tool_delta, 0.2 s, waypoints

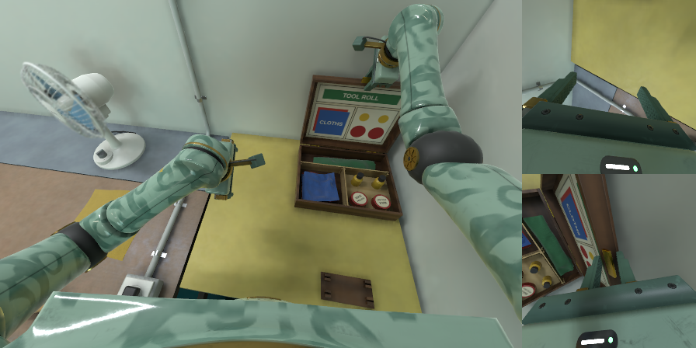R 330 346 594, 8 85 52, 13 -53 84, 28. L -80 443 325, 8 85 53, -9 53 -84, 110. Base. Head 3 54. Camera 1439, 0 81 58, 100 0 0

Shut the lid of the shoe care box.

R500496497500500500500 L500500500500500500501 B500500500 E501500
